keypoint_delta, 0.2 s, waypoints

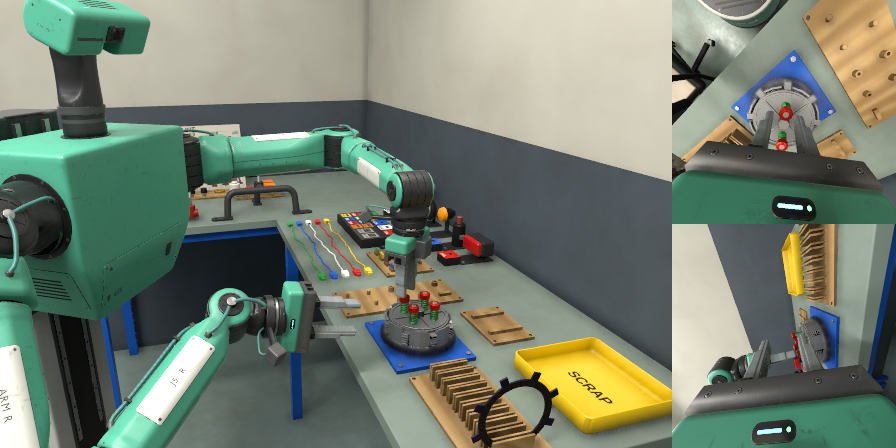R 23 438 775, 95 16 26, -16 99 -5, 40. L 142 463 942, 0 100 0, 55 0 83, 31. Base. Camera 585, 0 33 95, 100 0 0

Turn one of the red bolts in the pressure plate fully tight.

R500500500 L504497485481499507520499491 B500500500
